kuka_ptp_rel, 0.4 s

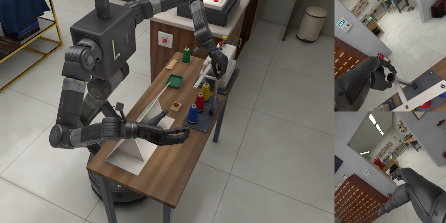R joints 12 48 19 109 -94 45 -121, 502 -353 486, 46 88 -7, 89 -46 6, 96, tips 15 -12 123, 21 106 124, 4 106 125, -13 107 122, -28 104 102. L joints 106 52 -115 113 -124 56 -111, 502 206 291, 4 1 -100, -99 10 -4, 4, tips 0 -33 124, 30 -59 126, 7 -45 69, -10 -42 62, -22 -41 56. Torso joints 386. Base. Camera 748 -1006 1240, -28 64 -71, 91 42 3

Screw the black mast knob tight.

L: GRIP(18.8)
L: SET_thumb({thumb_x 15.7, thumb_y 9.1, thumb_z 0.2})
L: SET_index({index_x -14.6, index_y -8.9, index_z 0.2})
